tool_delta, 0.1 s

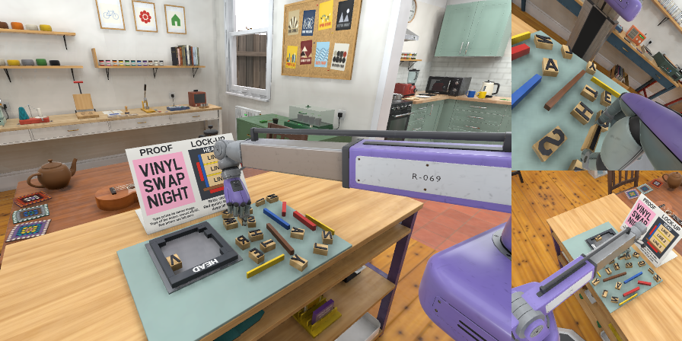R -41 482 757, -3 100 8, 41 9 -91, 17, tips 15 21 122, 15 74 123, 7 33 79, -8 29 71, -17 30 62. Base. Camera 550, 0 38 92, 100 -1 0

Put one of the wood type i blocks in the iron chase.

R471510492500504547485t501509498i501491499m500499496r500499496l501501499 B500500500
